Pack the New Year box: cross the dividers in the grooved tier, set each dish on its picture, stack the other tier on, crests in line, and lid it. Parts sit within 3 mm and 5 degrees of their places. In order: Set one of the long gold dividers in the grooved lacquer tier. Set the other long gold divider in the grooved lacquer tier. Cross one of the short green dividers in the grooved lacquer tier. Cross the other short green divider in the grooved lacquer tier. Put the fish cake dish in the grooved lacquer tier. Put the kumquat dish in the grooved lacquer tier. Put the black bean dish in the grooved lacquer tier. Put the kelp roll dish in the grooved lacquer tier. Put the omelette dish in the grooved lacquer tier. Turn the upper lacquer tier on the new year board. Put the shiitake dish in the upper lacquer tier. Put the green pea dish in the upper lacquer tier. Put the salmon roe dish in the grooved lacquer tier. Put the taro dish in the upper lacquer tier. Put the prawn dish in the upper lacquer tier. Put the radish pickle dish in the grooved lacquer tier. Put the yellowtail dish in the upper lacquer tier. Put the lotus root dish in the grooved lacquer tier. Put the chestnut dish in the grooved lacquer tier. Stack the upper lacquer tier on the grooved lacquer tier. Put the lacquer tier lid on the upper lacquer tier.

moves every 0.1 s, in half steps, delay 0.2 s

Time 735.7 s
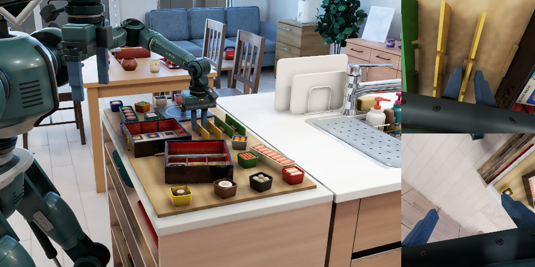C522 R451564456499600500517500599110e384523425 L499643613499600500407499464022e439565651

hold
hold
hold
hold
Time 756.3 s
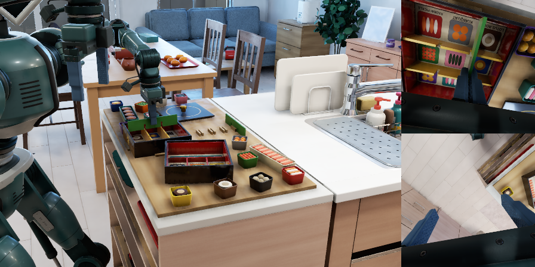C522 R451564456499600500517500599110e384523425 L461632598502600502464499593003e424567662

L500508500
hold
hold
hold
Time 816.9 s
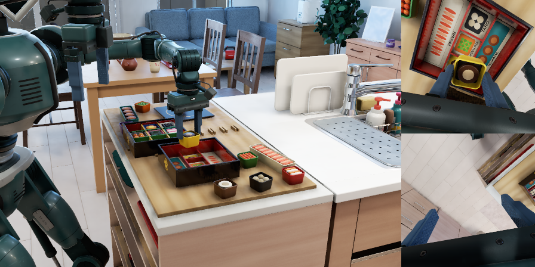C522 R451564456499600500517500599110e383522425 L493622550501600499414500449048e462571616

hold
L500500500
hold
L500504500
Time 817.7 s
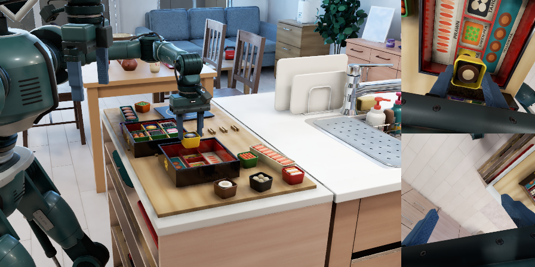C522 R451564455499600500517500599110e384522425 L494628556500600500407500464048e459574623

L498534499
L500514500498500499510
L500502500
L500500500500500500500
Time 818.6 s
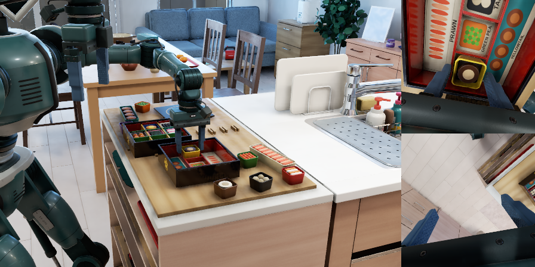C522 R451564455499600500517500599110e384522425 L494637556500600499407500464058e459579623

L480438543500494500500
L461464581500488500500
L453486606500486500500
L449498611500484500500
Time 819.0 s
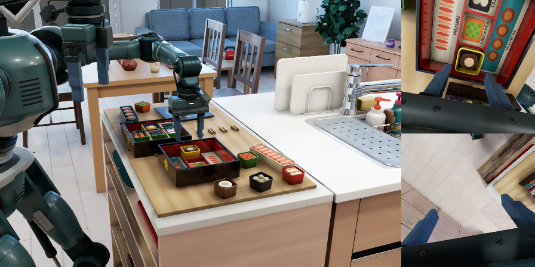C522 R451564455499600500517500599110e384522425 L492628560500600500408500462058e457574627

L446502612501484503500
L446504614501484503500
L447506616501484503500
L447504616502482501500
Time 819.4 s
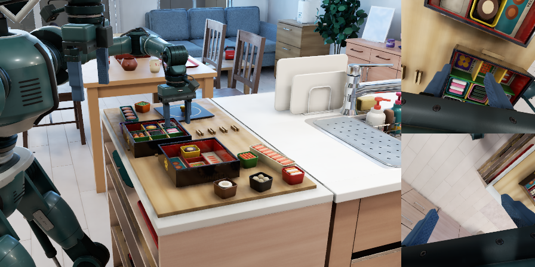C522 R451564455499600500517500599110e384522425 L482626583501600499413500452058e443573648

L448504615500484500500
L448504615500484500500
L448504615501484503500
L448502615501484503500
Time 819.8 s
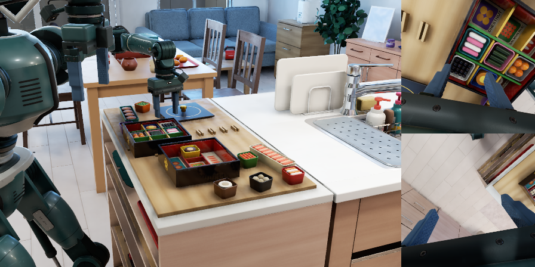C522 R451564455499600500517500599110e384522425 L470627608501600499419500441058e420574664

L448502613502484501500e389500516
L446502614502484501500e392504509
L446504614502484501500e400504501
L448504615502482501500e409500494
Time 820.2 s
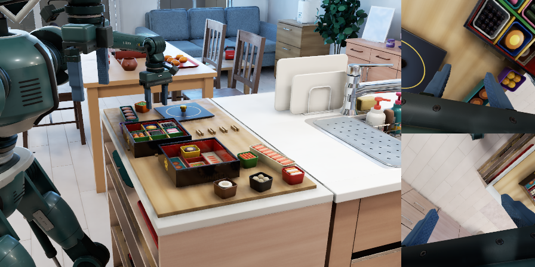C522 R451564455499600500517500599110e384522425 L459627633500600499427499432058e394574671

L448504615502482501500e421500491
L449502611502484501500e433500489
L455502596502488501500e452504486
L465502574502490501500
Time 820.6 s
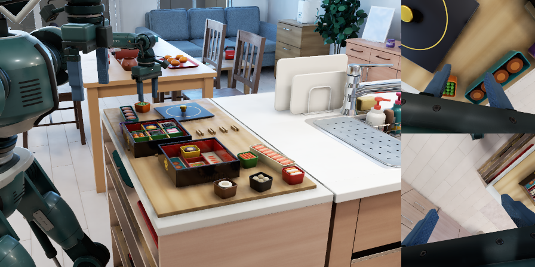C522 R451564456499600500517500599110e383522425 L448628657500600499436499423058e374574670

L480502542
hold
L500500500500498500500
hold
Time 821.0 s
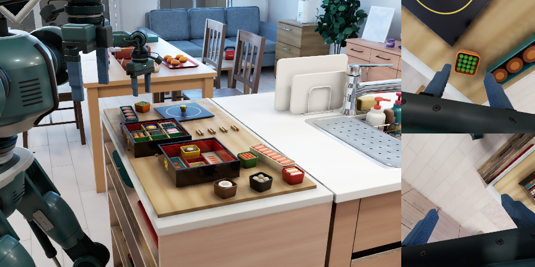C522 R451564456499600500517500599110e384522425 L441629673500600499442499419058e366574668

hold
L500524500
L500548500499502502500
L500554500
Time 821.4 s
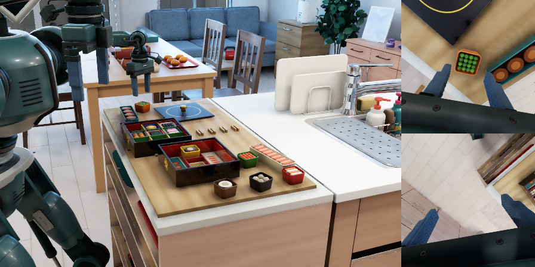C522 R451564456499600500517500599110e384522425 L441629673500600499443499418058e366574668

L500546500
L500530500
L500512500
hold
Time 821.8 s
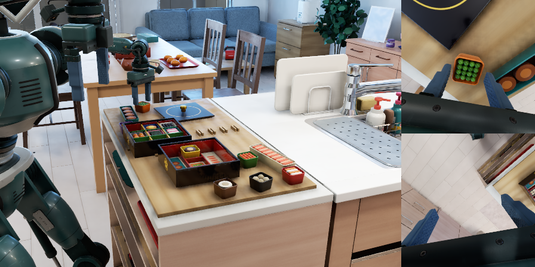C522 R451564456499600500517500599110e384522425 L441639673499600499442498419058e367574669

hold
L500500500500500500476
hold
hold
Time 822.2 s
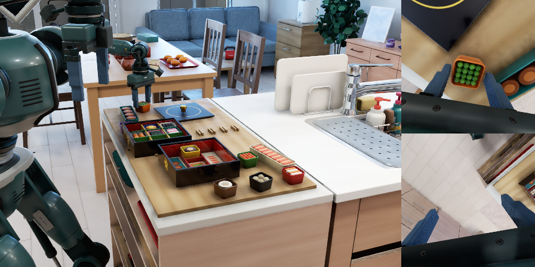C522 R451564456499600500517500599110e384522425 L441641673499600499442499419058e367574669

hold
hold
hold
L500466500e496508498
L501430498
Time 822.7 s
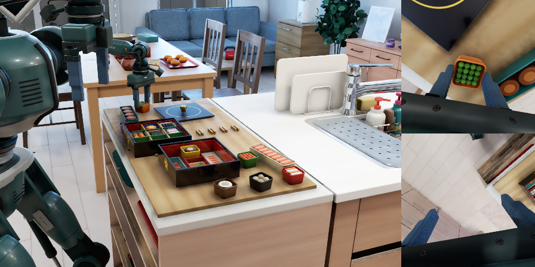C522 R451564456499600500517500599110e384522425 L441641673499600499442499419048e367574669

L506412485
L514418467500504500500
L532446435500508500500
L546478406500512500500e553502514
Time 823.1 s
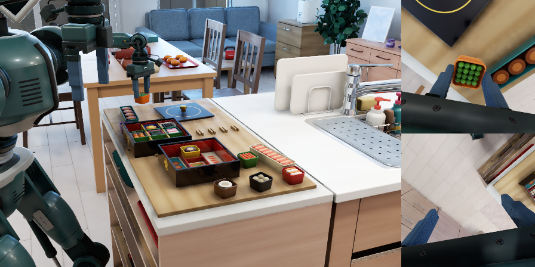C522 R451564456499600500517500599110e384522425 L441628672500600499442499419048e367574669

L553496390500514500500e569504516
L552500387500514500500e580502512
L552502387498514499500
L552502385498516499500
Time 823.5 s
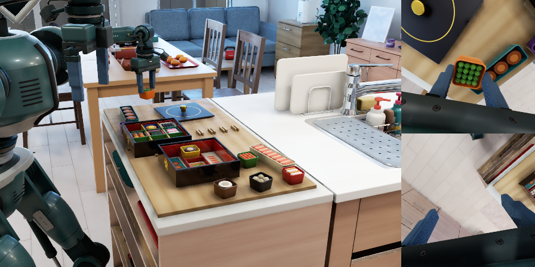C522 R451564455499600500517500599110e384522425 L450621654499600500435500424048e377574671

L552502387498516499500
L552502387500514500500
L552502387498514499500
L551502389498514499500
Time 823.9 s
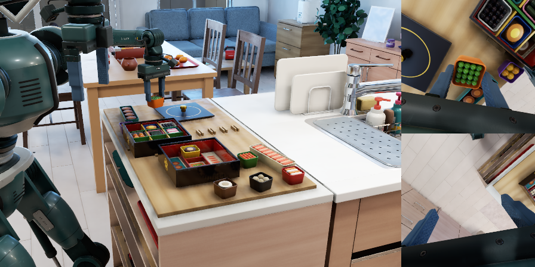C522 R451564456499600500517500599110e384522425 L460622630499600500427500431048e398573671

L551500389498514499500e615496453
Re500494500 L552500387500514500500e611494442
L552502387500514500500e607496432
Re499500502 L552502387498516499500e599498424
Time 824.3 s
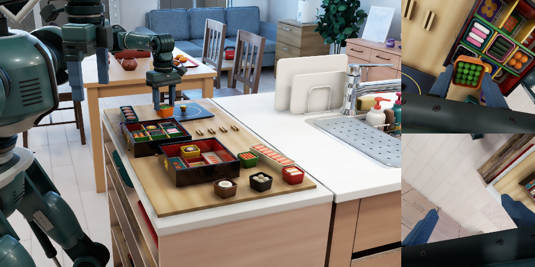C522 R451564456499600500517500599110e383522425 L471622606499600500421499439048e423574663

L551500389499516497500
L551500389499514497500
L552500387500514500500
L551500389500514500500
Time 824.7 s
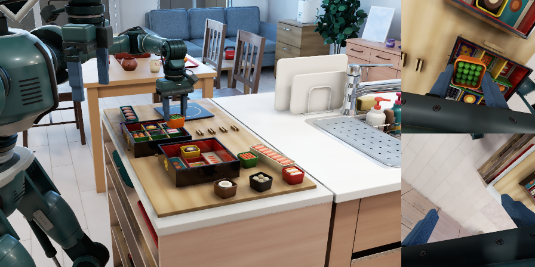C522 R451564456499600500517500599110e383521425 L482622582499600501414500449048e445573646

L551502389499514497500
L551502394499514497500
L542508411499512497500
L532514435499510497500
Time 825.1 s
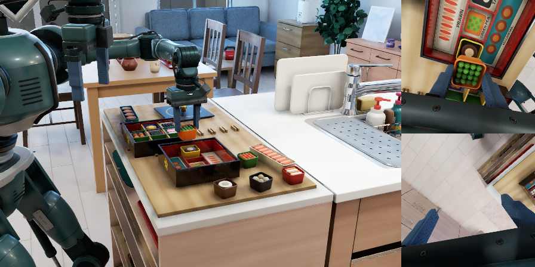C522 R451564455499600500517500599110e383521425 L492622557499600501409500458048e459573624

L518512468
hold
hold
hold
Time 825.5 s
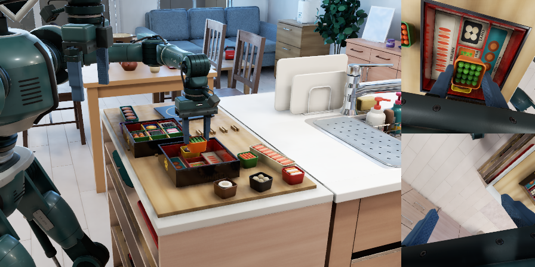C522 R451564455499600500517500599110e383521425 L499624542500600501407500464048e464574608

L500524500
L499550502499500502500
L499560502
L501552503
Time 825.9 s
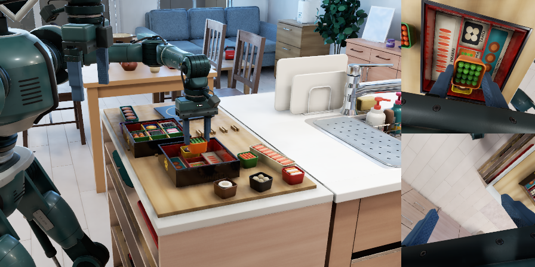C522 R451564455499600500517500599110e383521425 L499626542501600500407501464048e464575608

L500532500
L500514500500500500510
hold
hold
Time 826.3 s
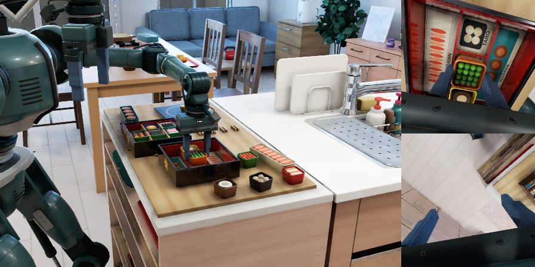C522 R451564456499600500517500599110e383521425 L499637543500600500407500464048e463580609

hold
hold
hold
L501464503
L501430513
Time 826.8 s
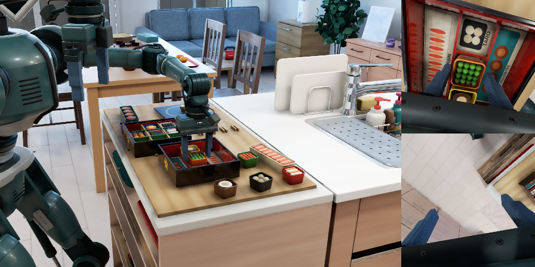C522 R451564455499600500517500599110e383521425 L499637543500600500407500464058e463580608

L499436554500496500500
L499464595500494500500
L499486621500494500500e465488598
L499494627500494500500e456492599
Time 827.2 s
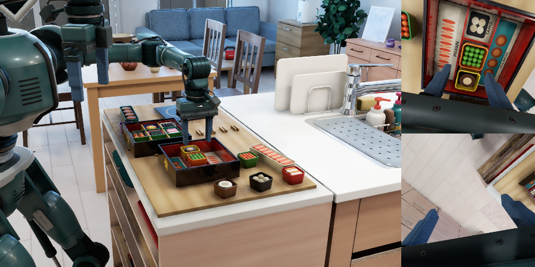C522 R451564455499600500517500599110e383521425 L499626550500600500407500462058e463575613

L499498627502494501500e451496590
L499498627502494501500
L499500627500494500500
L498500629500492500500
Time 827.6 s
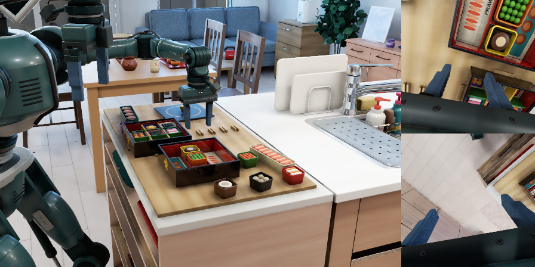C522 R451564456499600500517500599110e383522425 L499625578500600500409500458058e454574634

L500500630502492501500
L498500629502494501500
L498500629502494501500
L499498627502494501500
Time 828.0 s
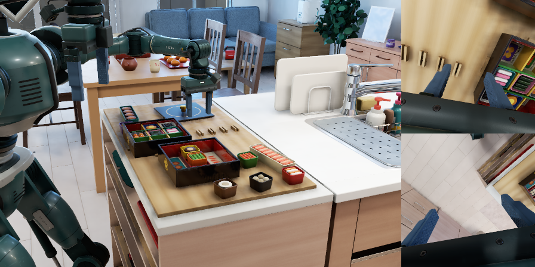C522 R451564456499600500517500599110e383522425 L499625605500600500411500454058e441574650

L499498610500494500500
L499500586500496500500
L500500548
L500500515502498501500
